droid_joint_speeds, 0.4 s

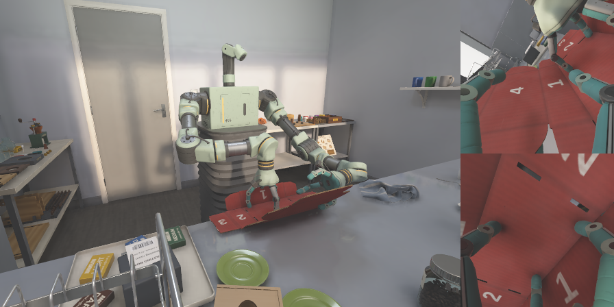R joints 66 19 -80 96 100 -113 -69, 493 -51 798, 7 0 -100, -100 0 -7, 115, tips 0 -65 147, 57 33 146, -58 32 146. L joints 45 15 -19 50 137 -100 8, 603 59 880, 5 -99 -13, -91 1 -41, 102, tips 0 58 147, 50 -29 147, -53 -31 147. Torso joints 343. Base. Camera 1174 -491 1238, -88 38 -27, 40 92 -2

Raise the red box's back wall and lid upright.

[0.01, -0.03, 0.00, -0.12, 0.10, -0.01, -0.08, 0.22, 0.000, 0.000, 0.000, -0.001, -0.002, -0.001, 0.004, 0.001, -0.002, -0.11, 0.03, 0.03, 0.25, -0.09, -0.09, -0.34, 0.40, 0.000, 0.000, 0.000, 0.000, 0.000, 0.000, 0.004, 0.001, 0.000, 0.000, 0.000, 0.000, 0.000]
